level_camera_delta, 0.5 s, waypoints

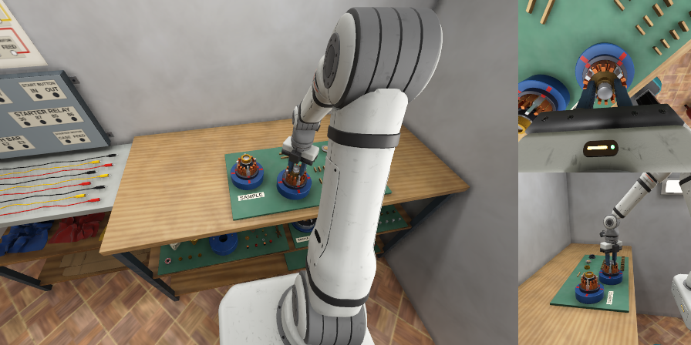R 135 574 525, 0 100 0, 84 0 -55, 33. Base. Camera 680, 0 74 67, 100 0 0

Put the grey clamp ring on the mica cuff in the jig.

R500465500500501499500
